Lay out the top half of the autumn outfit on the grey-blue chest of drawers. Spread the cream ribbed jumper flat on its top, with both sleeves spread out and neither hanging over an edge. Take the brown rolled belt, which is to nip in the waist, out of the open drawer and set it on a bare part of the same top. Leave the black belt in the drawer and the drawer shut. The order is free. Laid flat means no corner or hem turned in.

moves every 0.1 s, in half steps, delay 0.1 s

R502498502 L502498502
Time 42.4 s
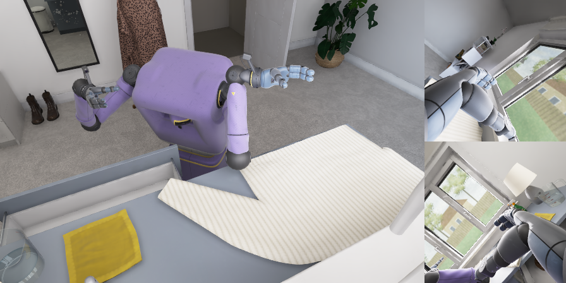C542 R405623449598491483483494402082t517489604i526592607m507592607e344695507 L559599424550489414414501449083t517511604i526408607m507408607e518672419

L499496504
L499490506496498497500
L499482508493496495500e514506502
R500496502 L498474512491494491500e524504501
L496464516488490486500e532500500
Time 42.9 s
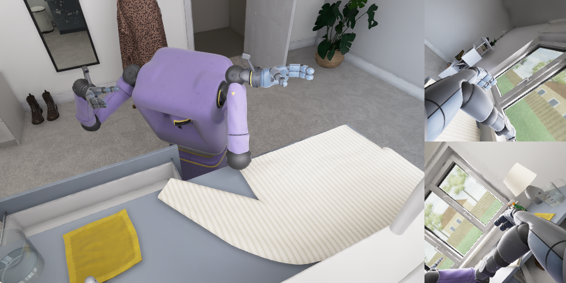C542 R405623449598491483483494402082t517489604i526592607m507592607e344695507 L558597425552485416415502448083t517511604i526408607m507408607e521672419

L492454517482488481500e540500502
L487448520479488477500e548498505
L481442522478488473500e557494508
L475440521478488471500e563492511
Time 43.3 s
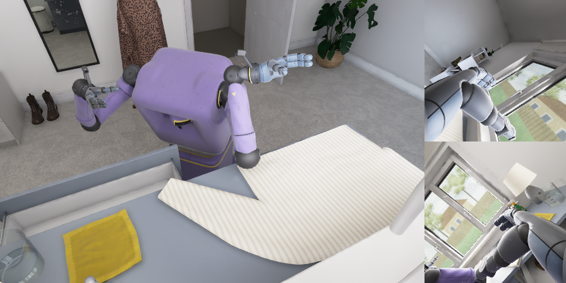C542 R405623449598491483483494402082t517489604i526592607m507592607e344695507 L556587429555467423420507440083t517511604i526408607m507408607e531670419

L469440518476488466500e569488516
L462440515477488462500e574490518
L457446506479490459500e577490525
L452452499482492457500e579488529
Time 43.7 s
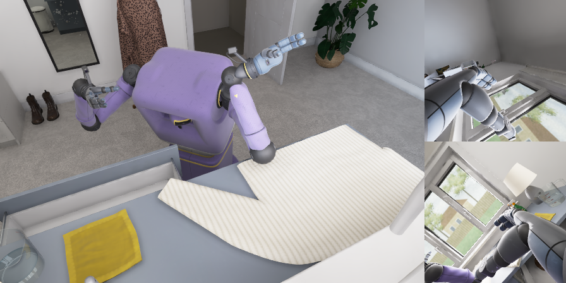C542 R405623449598491483483494402082t517489604i526592607m507592607e344695507 L548573432549441436429516432083t517511604i526408607m507408607e546666423

L451458491484494455500e582484536
L452466481488494454500e579482541
L455476474494496455500e575482545
L461488464498500455500e572482550
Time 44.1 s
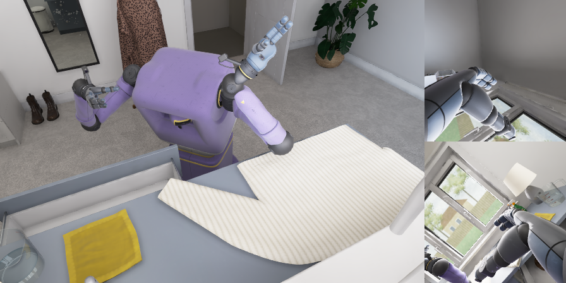C542 R405623449598491483483494402082t517489604i526592607m507592607e344695507 L537565429529422444440531426083t517511604i526408607m507408607e563662432

L470496457502500458500e567482554
L478504455507500463500e561480555
L489510452511502467500e557482556
L497514451512502469500e549482555
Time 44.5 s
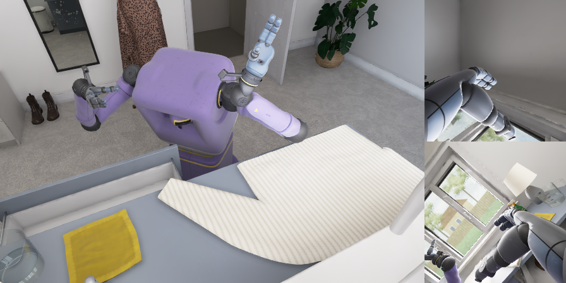C542 R405623449598491483483494402082t517489604i526592607m507592607e344695507 L530566419504419442451549428083t517511604i526408607m507408607e577658444

L505518452514502474500e541482552
L512520457515502478500
L517520462514500484500
L519520468514500486500
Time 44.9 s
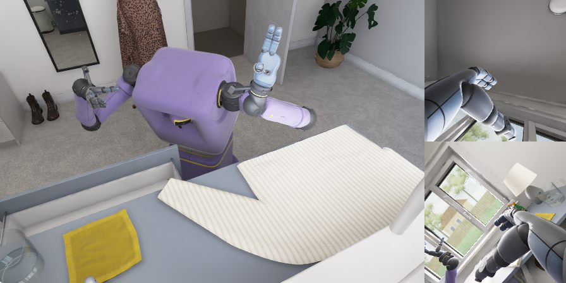C542 R405623449598491483483494402082t517489604i526592607m507592607e344695507 L532570408489426433461565435083t517511604i526408607m507408607e585654456

L518518474512500489500
L519512482509500493500
L512508488507500495500
L507502495505500497500
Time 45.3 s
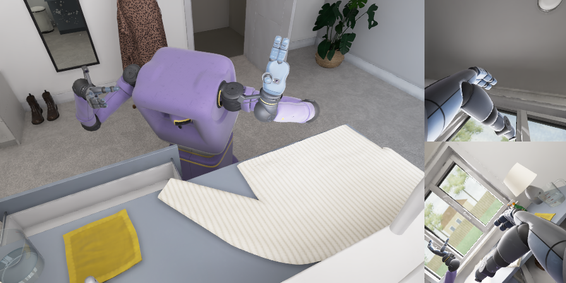C542 R405623449598491483483494402082t517489604i526592607m507592607e344695507 L536575402484433428466572440083t517511604i526408607m507408607e589652462

R499498504 L502500500
hold
hold
hold
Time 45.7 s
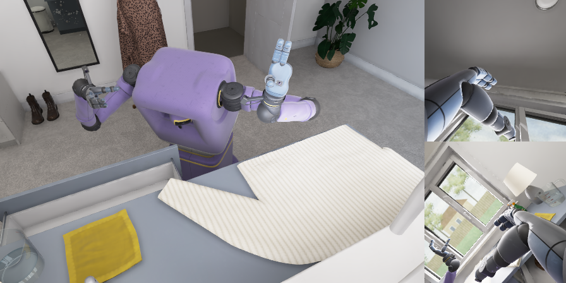C542 R405623449598491483483494402082t517489604i526592607m507592607e344695507 L536575401484434427466574441083t517511604i526408607m507408607e589652463

hold
L499496504
L499494506
L499494508
hold
L499496504
hold
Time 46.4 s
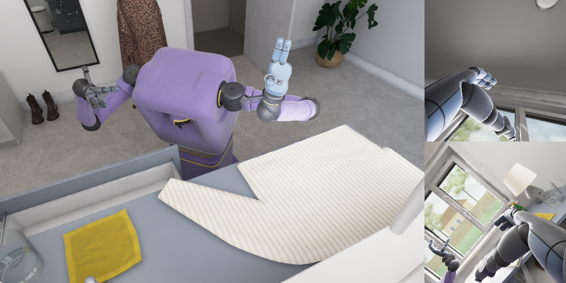C542 R405623449598491483483494402082t517489604i526592607m507592607e344695507 L536575402484434427466574441083t517511604i526408607m507408607e589652463

Lt500499500i500501500m500501500
R502498500 L498498502502502498500t500489501i500512500m500512500
R505502497500502502500 L494500499503506496500
R508506489501502504500 L487506494505510491500t500487501i500511500m500511500
R511510481503504506500 L481512489510514485500t500494500i500504500m500504500
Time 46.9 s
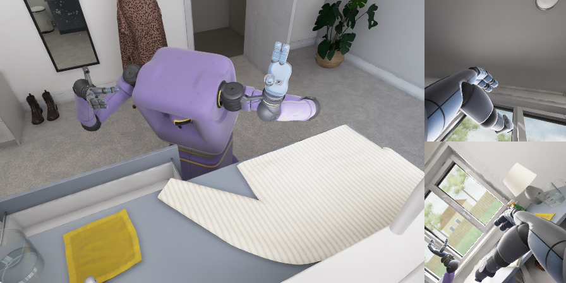C542 R406624448598493482482494402082t517489604i526592607m507592607e344695507 L535576401478436426466576444065t517500605i526419607m507419607e589651464

R515514476503504510500 L478516485515520482500t500495500i500505500m500505500
R518518470504506513500 L474518482517522480500t500495500m500502500e505502509
R521522463504508513500 L475524478519522480500t500486500i500510499m500505500e503504506
R526526459506508515500 L477530475521522481500t500495500i500503500m500501500
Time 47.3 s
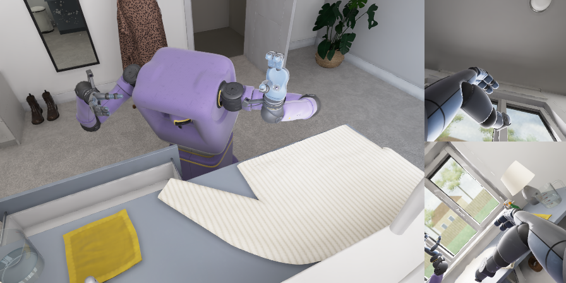C542 R410628441598501478478495403082t517489604i526592607m507592607e346694503 L529581396459450424470586460052t517492606i526424607m507424607e591651467

R530528462506508517500 L481532475523522483500t500503500i500500499
R533530466506508517500 L484536473525520483500i500498500m500498500
R533532466506510517500 L485540474526518485500
R535534468506510517500 L487542476528518486500
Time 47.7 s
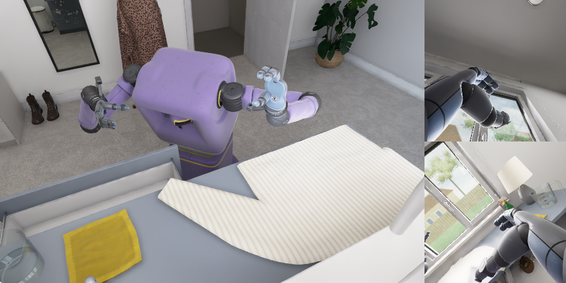C542 R417635432595514472472497404082t517489604i526592607m507592607e349691498 L525590390443470424476595480054t517494606i526425606m507425606e592650470

R535534468506508517500 L491542477530516488500
R535532468506508517500 L495544475532514490500
R533532466506510517500 L497548477532514490500
R531532464506510517500 L501548480532512490500
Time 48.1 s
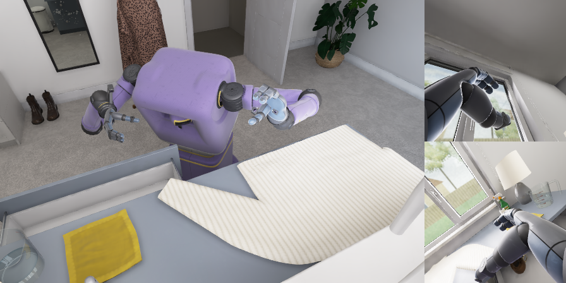C542 R424644424590527467467497406082t517489604i526592607m507592607e353690492 L524601384432493427483598506055t517495606i526424607m507424607e592648473

R532530462506508517500 L505548480533510493500
R532530462506508517500 L507550481535508495500
R531530464506510517500 L508552483535508497500
R529530464506510517500 L510552485535506497500e503506506
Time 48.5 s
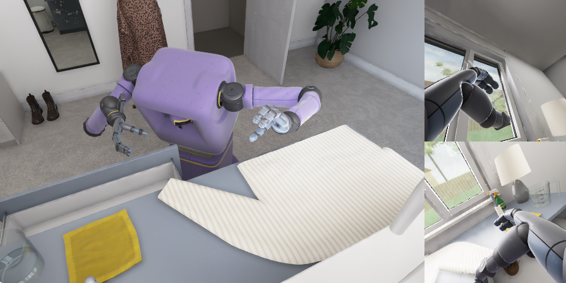C542 R431651415584540463461497408082t517489604i526592607m507592607e359687486 L525614380428514432488594532055t517495606i526424607m507424607e593647477

R532530462506508515500 L514552486535504497500
R532530462506508515500e516464474 L516552488535504499500
R532530462506510517500e506444475 L520552489536502501500
R528530461506510517500e508440475 L521552491536500501500
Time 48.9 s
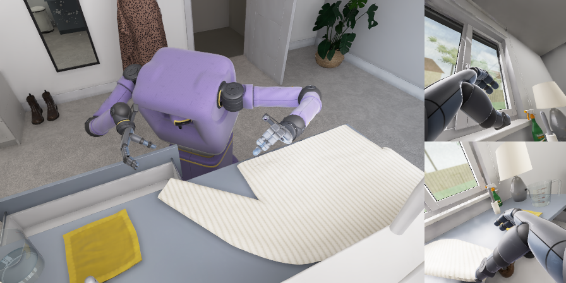C542 R438658406576551460455496411082t517489604i526592607m507592607e363679480 L529626376426531440489582556055t517495606i526424607m507424607e594649479

R527528463506508517500e515446476 L523554493536498501500
R527526467506508515500e521452477 L525554493534498501500
R524520473504506513500e527466480 L527552496534496503500
R519516478503506510500e527482484 L526550500534494503500
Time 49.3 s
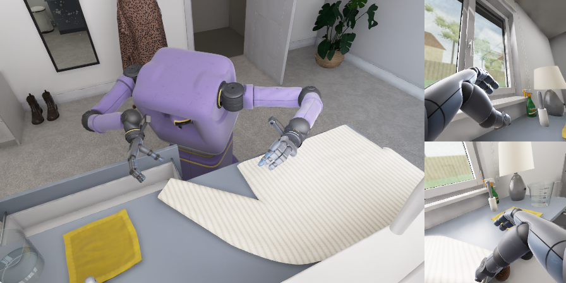C542 R444665399567561458451494413082t517489604i526592607m507592607e367669475 L534639375427544449487565575055t517495606i526424607m507424607e594650481

R512512484501504506500e522490489 L528552502536492503500
R508508489501502504500e513488492 L530550502536492505500e501496506
R505504495502502502500e507488495 L532550502534492505500
R502498500e505496497 L532550504534490505500
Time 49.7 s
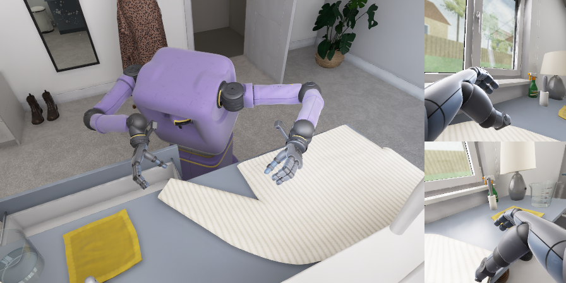C542 R446668395564564458449494414082t517489604i526592607m507592607e370666474 L540651375428554457480543588055t517495606i526424607m507424607e595648484

L533550509534488505500
L535548511532488504500
L533548511532488504500
L529544510530486504500
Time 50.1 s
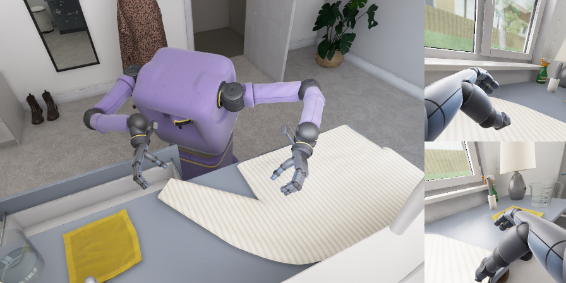C542 R446667395564564458449494414082t517489604i526592607m507592607e370666474 L548663377429561465471519594055t517495606i526424607m507424607e595644487

L523532509522488503500
L515520508514494502500
L509510507508496501500
L503502505
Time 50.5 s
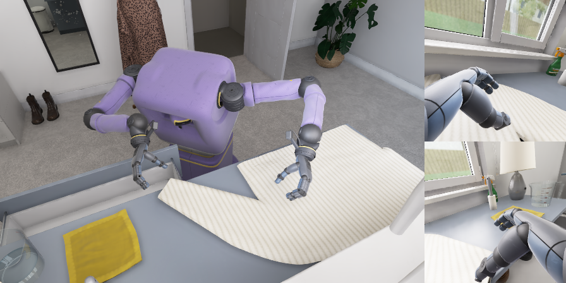C542 R446667395564564458449494414082t517489604i526592607m507592607e370666474 L552669378430564468464507593055t517495606i526424607m507424607e594642488

hold
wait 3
R499496504
R499494506
hold
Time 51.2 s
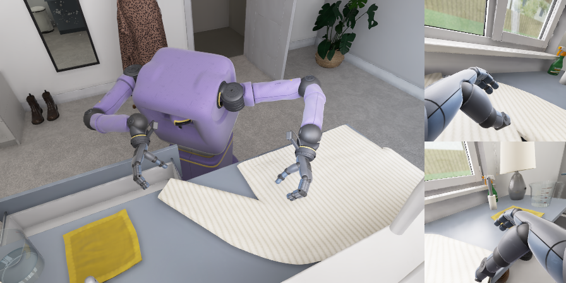C542 R446667396564564458449494414082t517489604i526592607m507592607e370666474 L552669378430564468464507593055t517495606i526424607m507424607e594642488

hold
R500500502 L500498502
R506508497 L500504500500500502500
R517518492 L498514498499498504500
R530530488 L497528494497494506500
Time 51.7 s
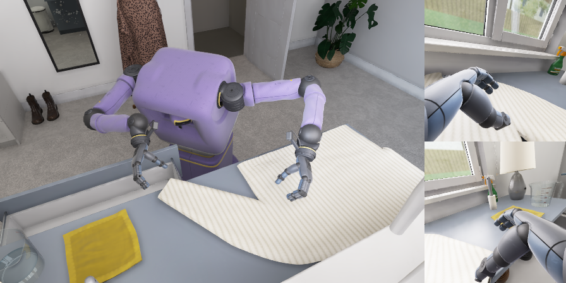C542 R447669395564564458449494414082t517489604i526592607m507592607e371667473 L552670378429563468464506593055t517495606i526424607m507424607e594642487

R538542485 L497538494495490507500
R539548481e536506489 L497542494497490508500
R535548483e528488490 L497536494497492508500
R522540489e517482492 L497526495497496506500
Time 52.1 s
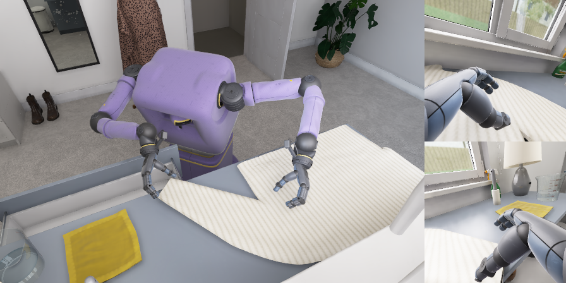C542 R455678391564564458449494414082t517489604i526592607m507592607e378668471 L551678376429559462457507590055t517495606i526424607m507424607e593639484

R511534495e509488495 L496518499497498504500
R504524499e506492497 L498512500497496504500
R502518500e506494497 L498510500
R502508500 L498506500
